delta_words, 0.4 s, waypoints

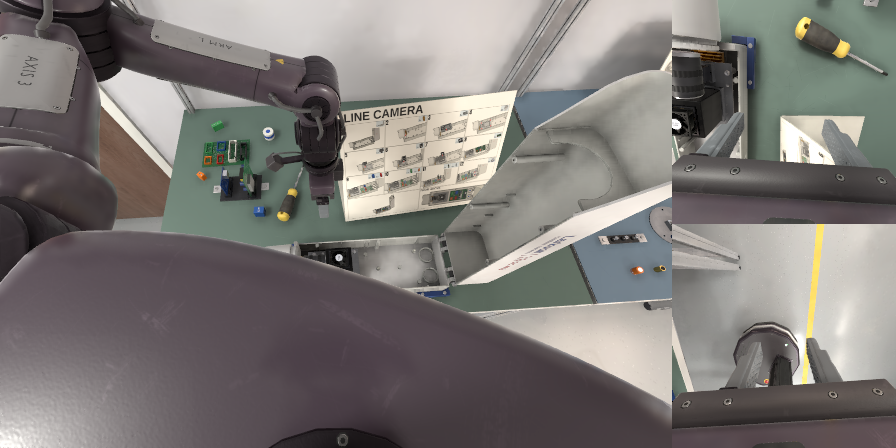R 524 550 -191, 0 100 0, 18 0 -98, 50. L -33 590 338, -1 100 0, -8 0 100, 90. Base. Head 20 66. Camera 1603, 0 91 41, 100 0 0

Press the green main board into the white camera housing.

R left 1 up 1 L left 108 away 89 tipaway 0 B500500500
